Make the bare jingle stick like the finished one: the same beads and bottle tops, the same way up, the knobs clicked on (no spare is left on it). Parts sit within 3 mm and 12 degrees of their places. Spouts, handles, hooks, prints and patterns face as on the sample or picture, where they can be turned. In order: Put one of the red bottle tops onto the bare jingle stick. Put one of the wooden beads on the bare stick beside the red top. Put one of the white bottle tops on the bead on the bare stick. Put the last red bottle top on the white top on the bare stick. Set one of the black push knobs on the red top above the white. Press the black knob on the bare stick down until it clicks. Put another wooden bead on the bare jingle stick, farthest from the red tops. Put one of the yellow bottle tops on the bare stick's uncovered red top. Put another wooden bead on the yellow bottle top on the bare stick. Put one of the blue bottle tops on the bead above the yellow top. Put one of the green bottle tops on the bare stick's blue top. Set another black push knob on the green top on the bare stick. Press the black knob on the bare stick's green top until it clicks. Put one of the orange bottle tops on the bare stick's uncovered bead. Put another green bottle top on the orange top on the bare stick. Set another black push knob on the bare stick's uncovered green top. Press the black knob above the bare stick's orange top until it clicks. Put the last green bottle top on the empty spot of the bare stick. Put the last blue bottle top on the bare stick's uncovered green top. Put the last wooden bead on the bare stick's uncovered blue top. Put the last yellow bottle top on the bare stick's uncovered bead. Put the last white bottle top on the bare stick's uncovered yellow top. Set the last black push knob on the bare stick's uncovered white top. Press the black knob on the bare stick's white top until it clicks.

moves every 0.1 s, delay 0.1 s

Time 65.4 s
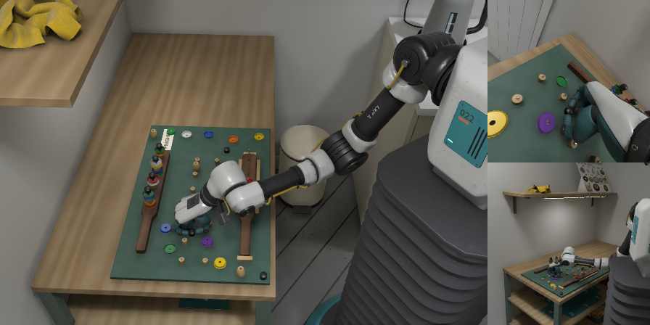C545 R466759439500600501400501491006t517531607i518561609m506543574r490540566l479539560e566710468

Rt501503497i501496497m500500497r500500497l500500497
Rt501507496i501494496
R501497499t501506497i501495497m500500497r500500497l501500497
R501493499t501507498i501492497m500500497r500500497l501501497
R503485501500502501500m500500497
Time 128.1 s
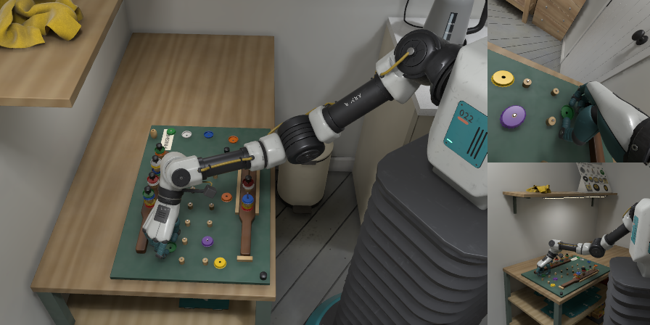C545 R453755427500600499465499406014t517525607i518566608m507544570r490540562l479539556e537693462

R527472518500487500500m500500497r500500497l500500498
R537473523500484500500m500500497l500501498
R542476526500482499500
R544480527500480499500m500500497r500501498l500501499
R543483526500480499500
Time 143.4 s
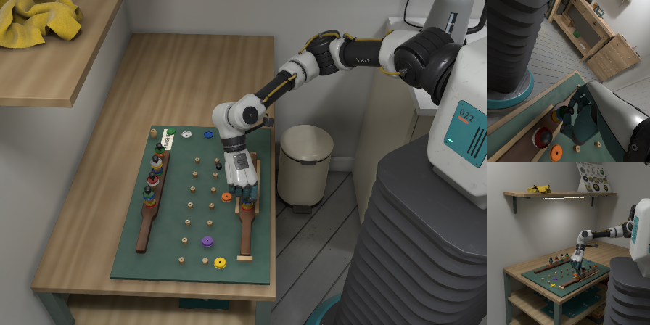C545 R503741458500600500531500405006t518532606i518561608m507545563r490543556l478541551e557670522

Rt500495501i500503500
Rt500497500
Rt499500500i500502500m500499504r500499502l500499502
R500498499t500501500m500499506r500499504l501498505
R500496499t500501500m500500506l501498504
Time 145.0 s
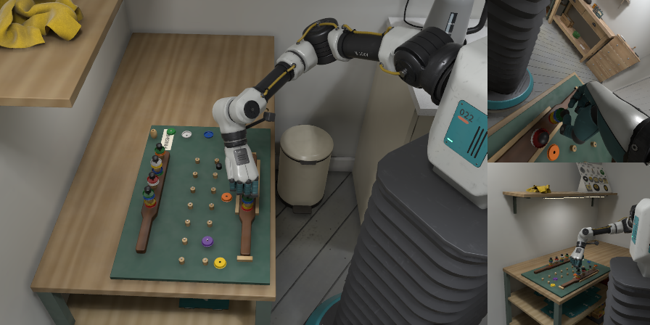C545 R503737458500600500531500405004t518533607i518560608m506543574r490540566l479539560e555663524

R500502499i501494500
R501504499t500502500i501494499
R501507498t500503500i500495499
R501509499t500503500
R501511500t501503499i501497499m500500499r500500499l500500499
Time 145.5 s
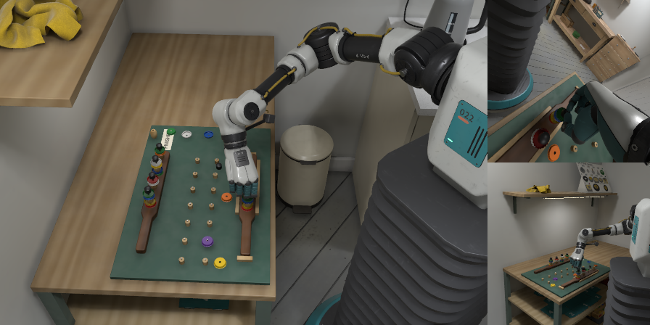C545 R503738458499600500531500405000t517535606i519552607m506543574r490540566l479539560e556667523

R501513500t501503499m500500498r500500498l500500498
R501513500i500498500
Rm500500498r500501498
hold
hold
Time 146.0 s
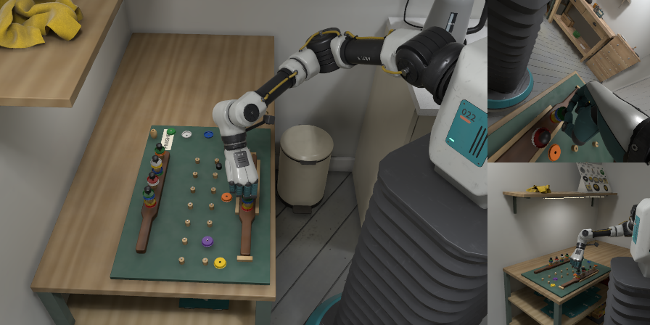C545 R503739458499600500531500405000t517536604i520550604m507544571r490541563l479539558e556669522

R500505499t501500501i500502502l500500499
R500499499t500494503i498511504m500500501r500499501l501500500
R499491499t499487503i497517504m500500502r499500502l500500502
R497484501500501499500t499487501i497520503l500500502
R490478508500504499500t500491500i498517501m500500502r500500502
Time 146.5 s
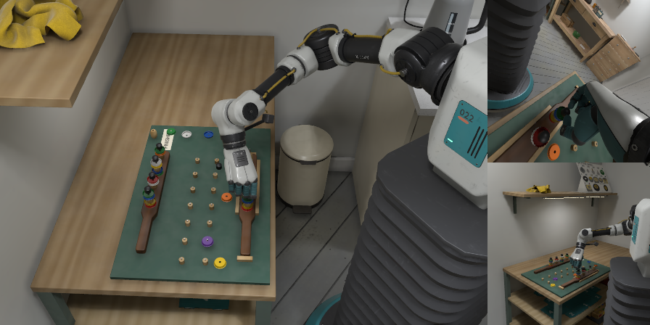C545 R502737459500600500531500405015t516525606i517566608m507543573r490541565l478539559e554664523

R484477514500507499500t500495500i499509500
R482480515500507500500
R486486512500505500500
Rt500499500
R498497502i500499500
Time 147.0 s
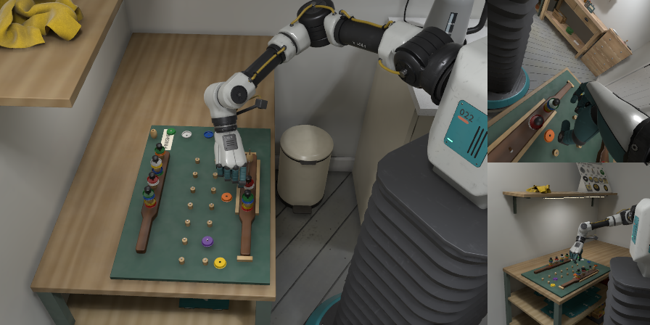C545 R496729465501600500522500403024t517520606i516575608m507543574r490540566l478539559e549649525

hold
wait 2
R501498498 B500499500
R501498496 B499498500
R501499495 B499496500
R502499494 B498495500
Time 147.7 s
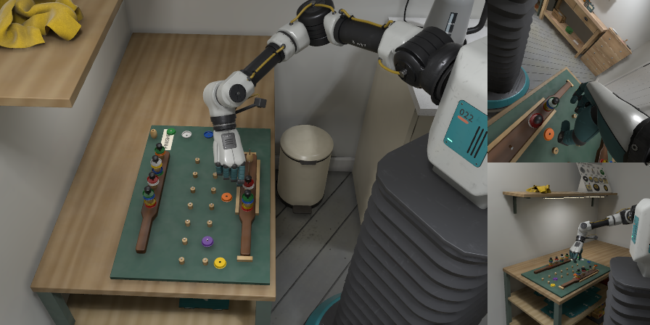C545 R496729464501600500522500403024t517519606i516574608m507543574r490540566l478539559e549650526

R503499494 B498494500
R503498492 B497493500
R503498490 B497492500
R503499488 B497491500
R503499488 B497490500
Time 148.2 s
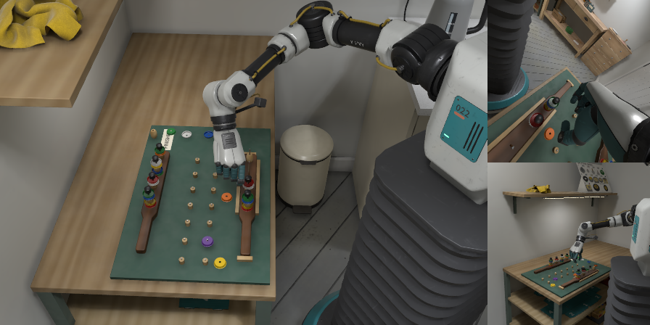C545 R496729465501600500522500403024t517519606i516574608m507543574r490540566l478539559e550655529

R504499487 B497489500
R504499486 B496488500
R504499485 B496487500
R504498484 B495487500
R504498483 B495486500
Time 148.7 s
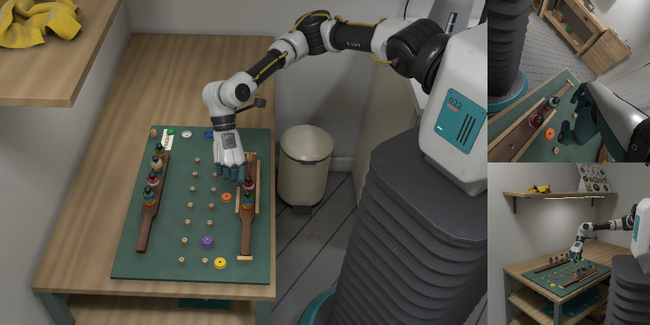C545 R496729465501600500522500403024t517519606i516574608m507543574r490540566l478539559e550664533

R504499482 B495485500
R505499481 B495484500
R504499482 B494484500
R504499482 B494484500
R505498480 B494484500
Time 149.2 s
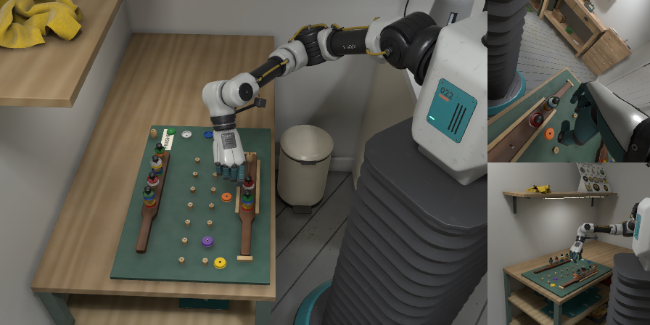C545 R495729465501600500522500403024t517519606i516574608m507543574r490540566l478539559e550675536

R506498479 B495483500
R505499479 B494483500
R504499480 B494483500
R504499481 B494483500
R505498480 B495483500
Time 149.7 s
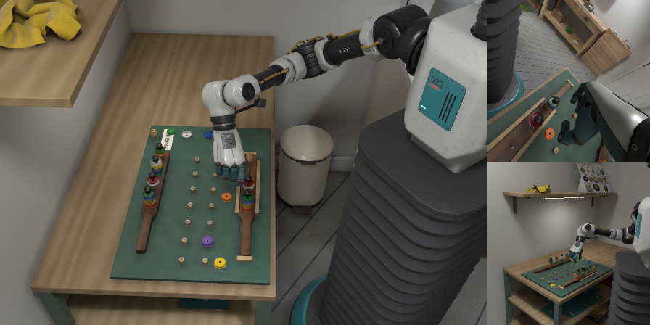C545 R496729465501600500522500403024t517519606i516574608m507543574r490540566l478539559e549687536

R505499480 B494484500
R505499480 B494484500
R506499481 B494484500
R505498482 B495484500
R504499483 B495485500
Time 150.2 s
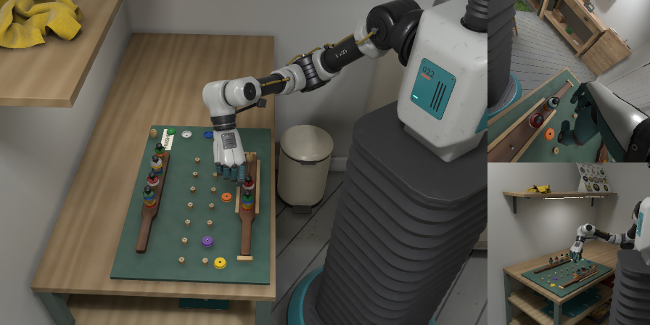C545 R496729465501600500522500403024t517519606i516574608m507543574r490540566l478539559e549696534

R504499483 B495486500
R504499483 B496487500
R504498484 B496487500
R504499485 B496488500
R503499487 B496489500
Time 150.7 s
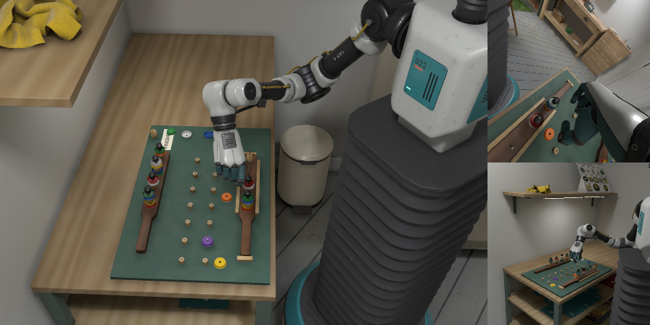C545 R496729465501600500522500403024t517519606i516574608m507543574r490540566l478539559e550703530

R504499488 B496490500
R503498489 B497490500
R503498489 B497491500
R502499491 B498493500
R502499492 B498494500
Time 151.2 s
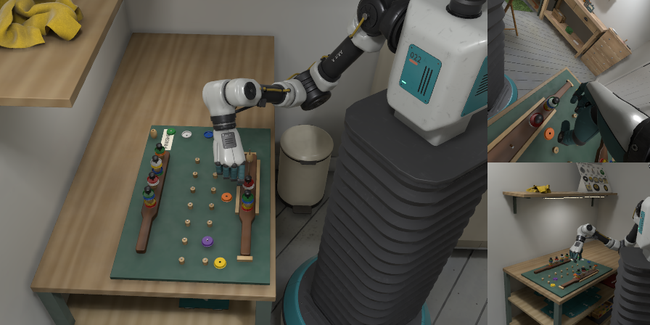C545 R496729465501600500522500403024t517519606i516574608m507543574r490540566l478539559e550706528

R502499493 B498495500
R502499495
R502499497 B499498500
hold
hold
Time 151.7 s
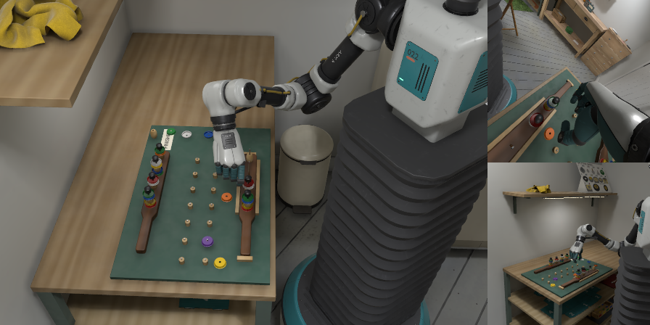C545 R496729465501600500522500403024t517519606i516574608m507543574r490540566l478539559e550707527

hold
R498505501
R496514504
R492529508
R489540510
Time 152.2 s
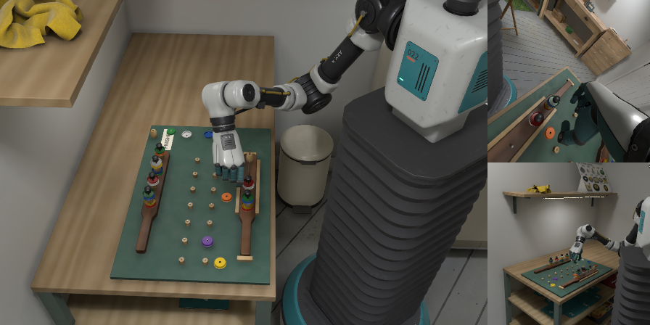C545 R495733466501600500522500403024t517519606i516574608m507543574r490540566l478539559e551707527

R488545511
R489542510500501501500
R492532507
R495520504
R497509502
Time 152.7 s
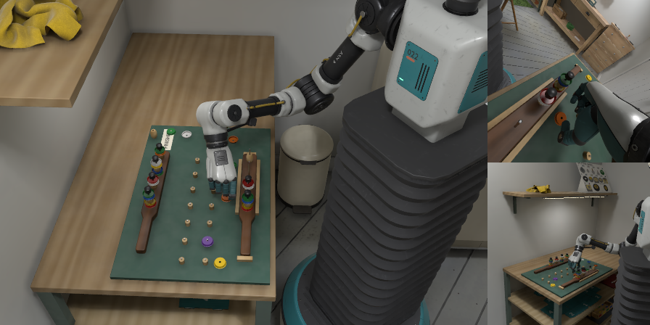C545 R489752470501600500522500402024t517519606i516574608m507543574r490540566l478539559e552708527

hold
hold
R501498499
hold
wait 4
R501503500
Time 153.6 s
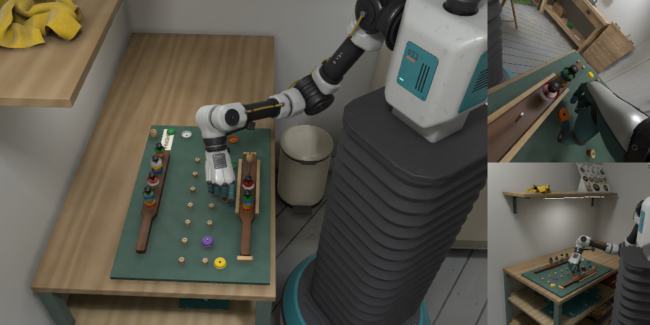C545 R489753471500600500521500402024t517519606i516574608m507543574r490540566l478539559e552708526

R501507500
R501511500499500500500
R501511499
R501510500
R501507499
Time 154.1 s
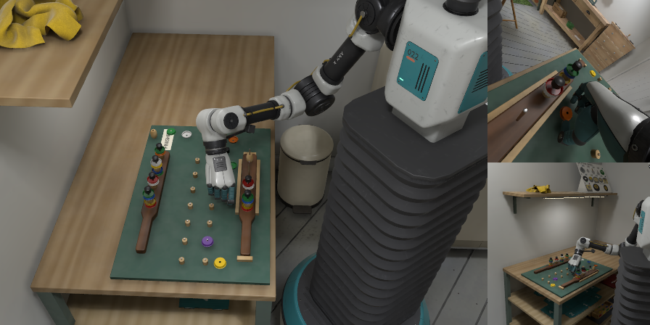C545 R489758471500600499521499402024t517519606i516574608m507543574r490540566l478539559e553708526

R501504499
hold
Ri500501500
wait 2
Rt500504500i500496500
hold
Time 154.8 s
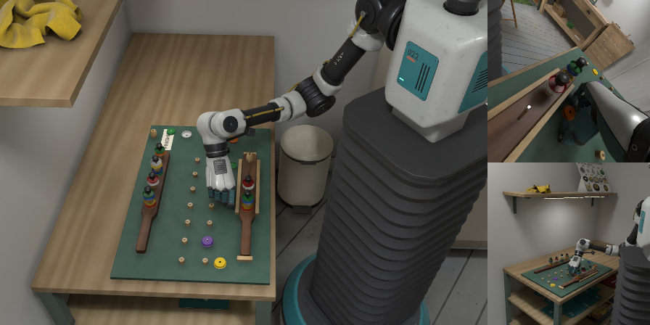C545 R489759471500600499521499402024t517519606i517574607m507543574r490540566l478539559e553708525

Ri500496500
Ri500496500
Rt500504500i500496500
R501500499i501496500
Rt501504501i501496501
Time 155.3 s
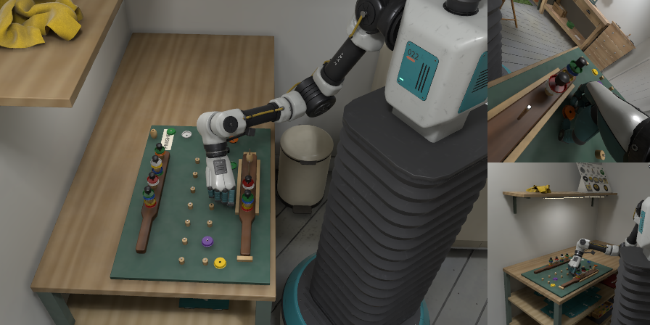C545 R489759471500600499521499402017t516524606i517567607m507543574r490540566l478539559e553708525

Ri500496501
Rt500499500i499500500
Rt500502499i500498499m500500499r500500499l501500499
Rt501504498i501497498m500500497r500500497l501500497
hold
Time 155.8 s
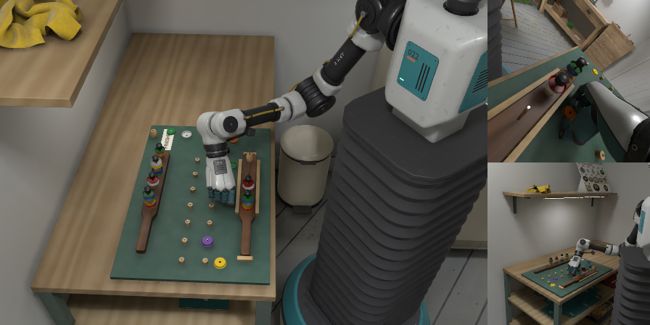C545 R489759471500600499522499402015t517525606i518566607m507544573r490540565l479539558e553708525

R501498500t500504499i500496499m500500497r500500497l501500497
R501494500t500503499i500495499m500500497r500500497
R499488506500498500500m500500497r500500497l500500498
R495481517500496500500
R492477530500494500500i501495498m500500497r500501497l500501498
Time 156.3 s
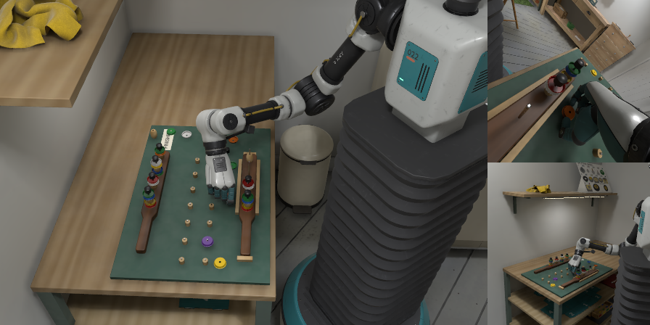C545 R488756473500600499524499403014t517525607i517566608m507544568r490540560l479539554e551707529

R492475542500492500500
R499474548501490500500
R509474550501489500500m500501498r499501499l500501499
R521475546500489500500
R532477540500489500500
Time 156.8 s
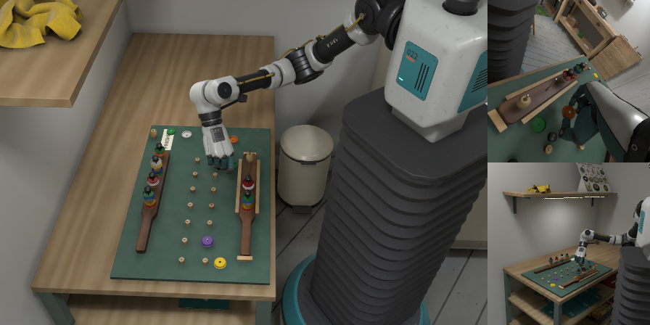C545 R489744495500600500538500408015t517526607i517566608m507544564r490542558l479541552e546692554

R538480530500490500500
R538485520500492499500
R532491512500495499500
R523497506500497499500
R513502502500498499500
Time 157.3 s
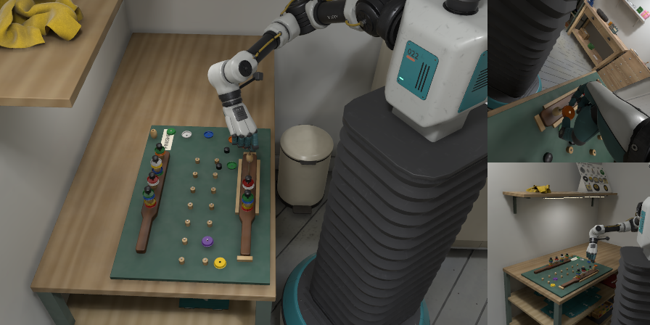C545 R505739505500600500549500413015t517526607i517566608m507545564r490542558l479541552e546666575

R505504500
R501504500
hold
hold
hold
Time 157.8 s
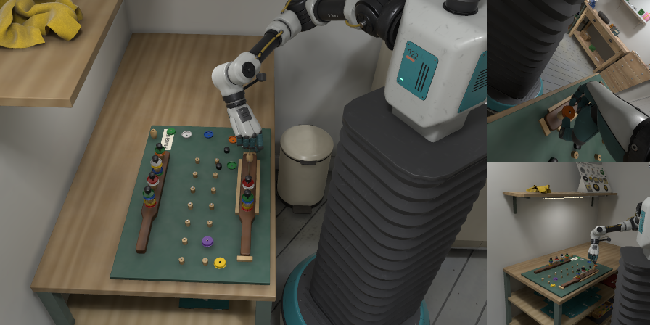C545 R506740505501600500550499413015t517526607i517566608m507545564r490542558l479541552e547667575

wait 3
R500499498t499503498
R500499497
R500500496
R500502496
R500503496
R500503496
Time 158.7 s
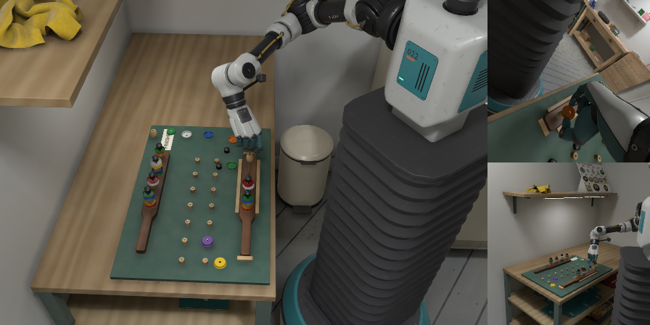C545 R506741504501600500550499413015t517526607i517566608m507545564r490542558l479541552e548671573

R500502496
R499502497
hold
R500501498
R500501498
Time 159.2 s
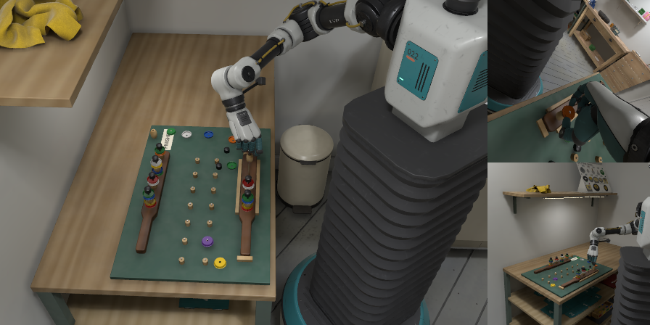C545 R506742503501600500550499413015t517526607i517566608m507545564r490542558l479541552e549675572

R500502498
R500503499
R500504499
R500508499
R501510499
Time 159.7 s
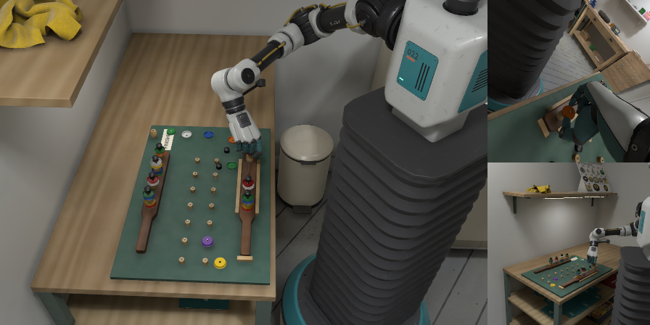C545 R505744503501600500550499413015t517526607i517566608m507545564r490542558l479541552e551678570

R501509499
R501505499
R500501499
hold
hold
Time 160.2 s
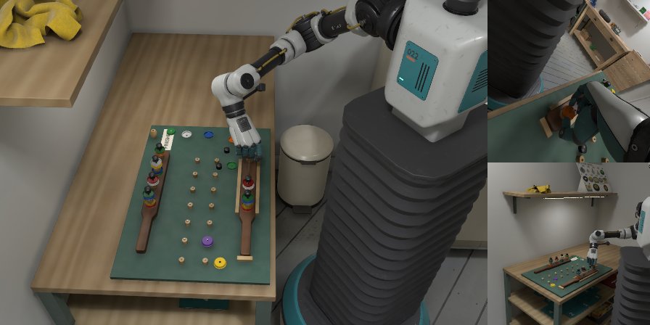C545 R506748503501600500550499413015t517526607i517566608m507545564r490542558l479541552e552681568

Rt499502499i501496498
Rt499501500i500499500
Rt500499500i500501500
Rt500496501i499503500
Rt500494500i499506500
Rt500494500i499507500m500499504r500500502l500498502
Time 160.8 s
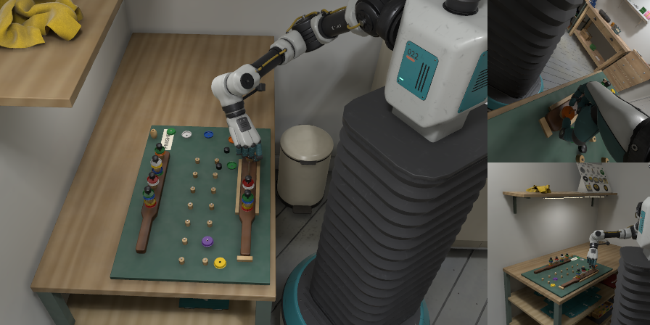C545 R506748503501600500550499413018t516523608i517568608m507545564r490542558l479541552e552681568

Rt500497499m500500506l501497503
Rm500500506r500499506l500499505
Ri500501499m500500506
Rr500499505l500500503
R500497499r500500502
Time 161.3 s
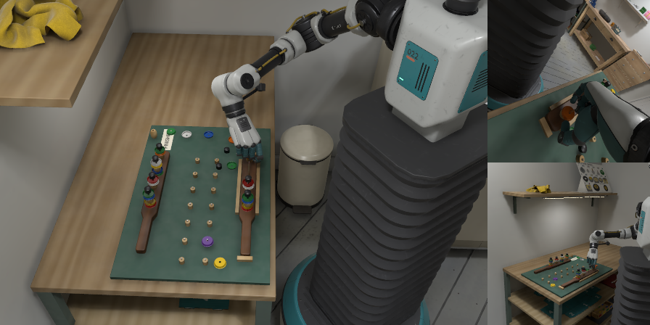C545 R506748503501600500550499413025t516519607i516574608m507544573r490541564l478539557e552681568

R500493499r500500502l501500502
R499487499501502501500r500500501
R493483498501506501500
R485482497500512500500
R477487497500516500500
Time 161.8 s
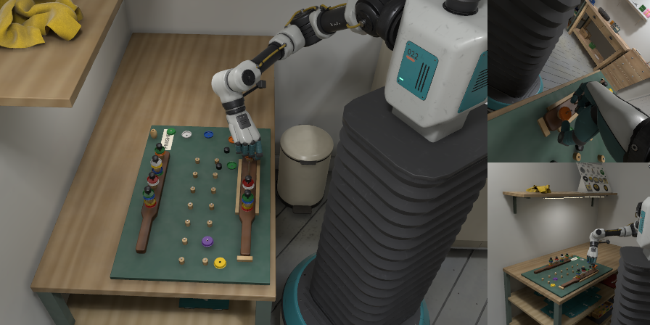C545 R504743503500600501546501411025t516519607i516575607m507544574r490540566l479539560e549675572

R474494497500518500500
R476506497500518500500
R481515497500518500500
R487522497500518501500
R492524498500517501500
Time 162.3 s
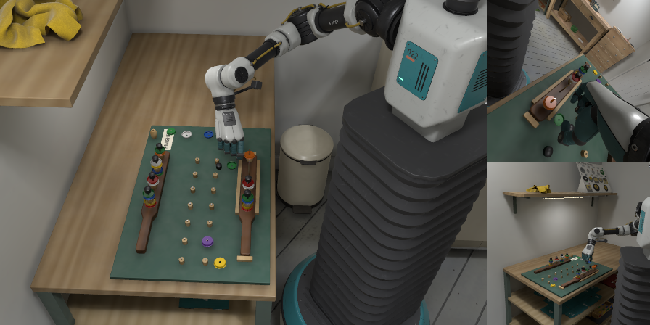C545 R493745502500600500518500402025t516519607i516575607m507544574r490540566l479539560e550680569

R497521499501513501500
R499515499501508501500
R500507499
R500503499500502500500
R500499499
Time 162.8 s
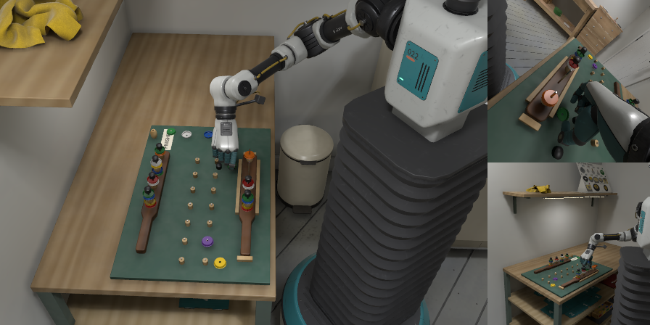C545 R492753502500600501503501400025t516519607i516575607m507544574r490540566l479539560e554685566

hold
hold
hold
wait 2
R500502499
R500506499
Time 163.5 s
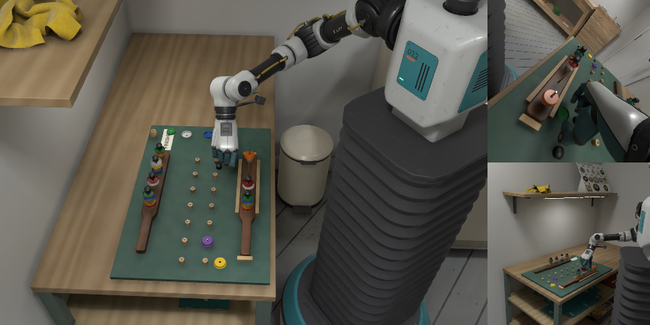C545 R492753502500600501502501400025t516519607i516575607m507544574r490540566l479539560e554685566

R501509498
R501510498
R501508499
R500505499
R500503500
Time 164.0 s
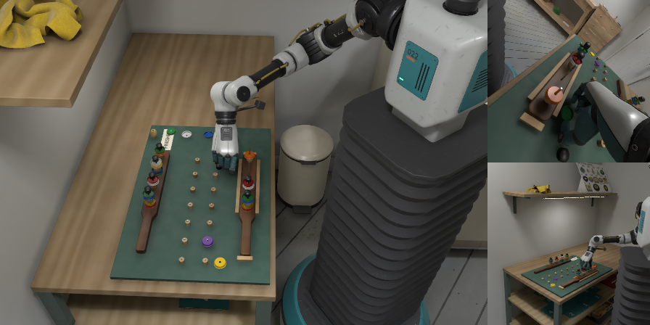C545 R492757502500600501502501400025t516519607i516575607m507544574r490540566l479539560e556689563

hold
hold
hold
Rt500505500i500495500
hold
Ri501495500
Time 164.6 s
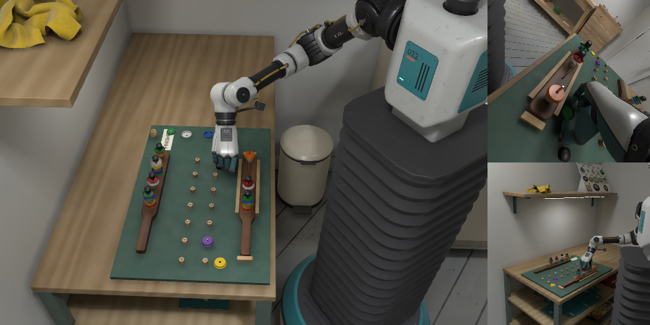C545 R492758502500600501502501400020t516522607i517571607m507544574r490540566l479539560e556690563

Ri501495500
Rt501502500i501495501
Rt501502500i500495501
Rt501503500i500498500
Rt500501499i500498499r500500499l500500499
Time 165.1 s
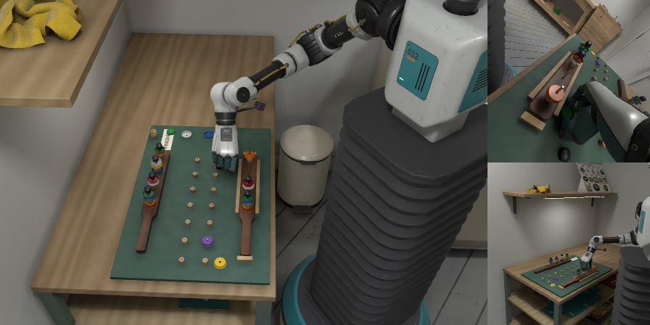C545 R492758502500600501502501400015t517525607i517565608m507544574r490540566l479539560e556690563

Rt500503498i501497497m500500497r500500497l500500498
Ri501496498l501500497
Rt500504498i501494498m500500497r500500497
R500495498m500500497r500500497l501501497
R501490498500499500500m500500497r500500497
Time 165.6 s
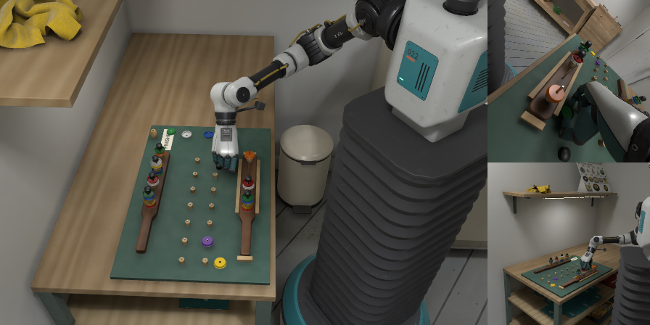C545 R492758502500600501502501400014t518526607i517566608m507544570r490540562l479539556e556690563

R501479499500495500500t499503499m500500497r500500497l500500498
R502470500500490500500m500500497r500500497l500500498
R503465500500485500500
R507466500500482500500m500500497r500501498l500501498
R513468501500480500500
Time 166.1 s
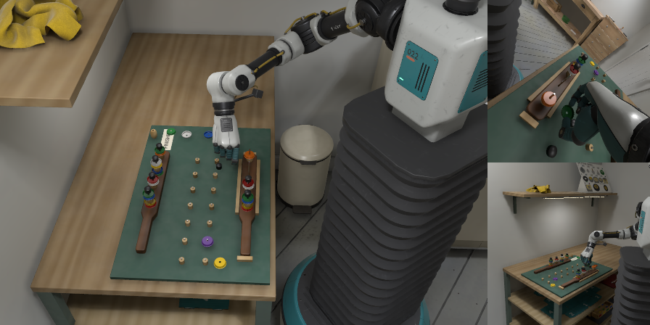C545 R493745502499600500519500402014t517526607i517566608m507544565r490541558l479540553e550680569

R519473502500480500500
R525480503500481499500m500501500r500501499l500501499
R528487503500482499500
R524495502500487499500
R517501501500491500500
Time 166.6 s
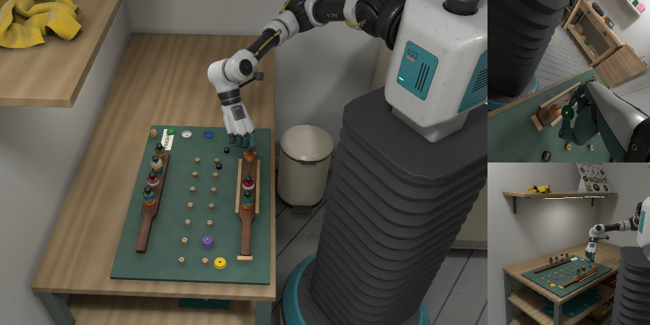C545 R504737504499600500547500412015t517526607i517566608m507545564r490542557l478541551e545666575

R509504500
R504504500
R501502499500500499500
hold
hold
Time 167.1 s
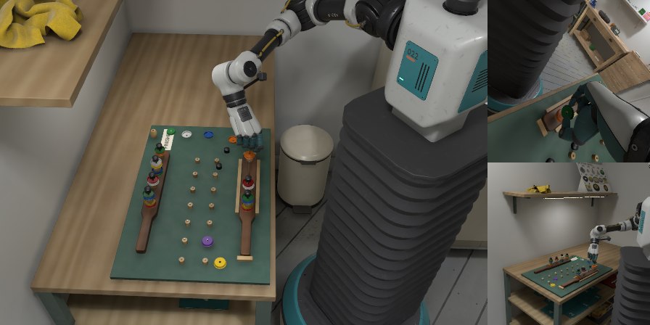C545 R506739504500600500550500413015t517526607i517566608m507545564r490542557l478541551e547668575

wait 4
R500499498
R499500498
R499501497
R499501497
R500501497
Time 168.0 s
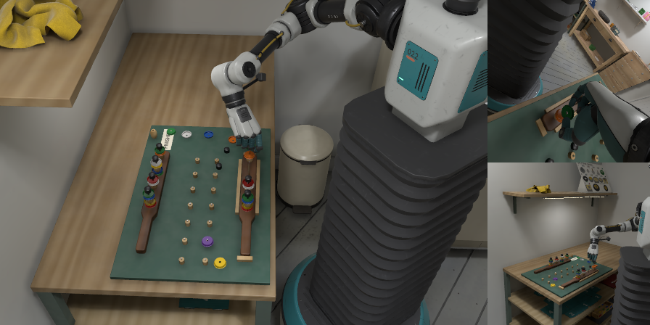C545 R505740504500600500550500413015t517526607i517566608m507545564r490542557l478541551e547670574

R500501497
R500501497
R500501498
R500501498
R500501498
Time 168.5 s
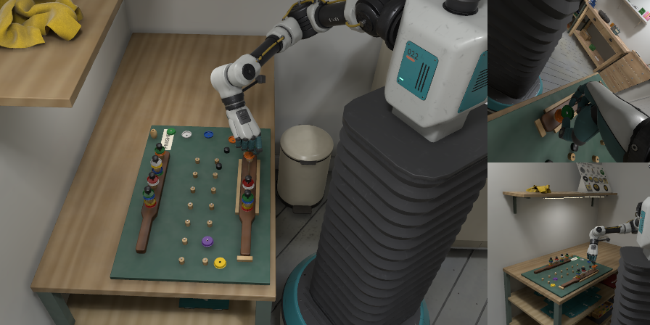C545 R505741503500600500550500413015t517526607i517566608m507545564r490542557l478541551e548673572

R500502499
R500504499
R500508499t498504498r499501500
R500510499
R501508499
